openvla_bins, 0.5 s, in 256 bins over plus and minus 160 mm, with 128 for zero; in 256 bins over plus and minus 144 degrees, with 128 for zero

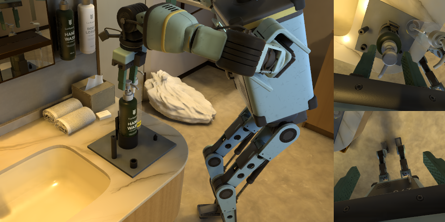R 13 -396 1252, -6 83 55, -10 -55 83, 110. L -122 -88 1041, -16 79 59, 49 -45 74, 44. Camera 755, 6 -83 -55

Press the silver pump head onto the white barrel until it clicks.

128 128 128 128 128 128 255 133 107 114 128 128 128 119
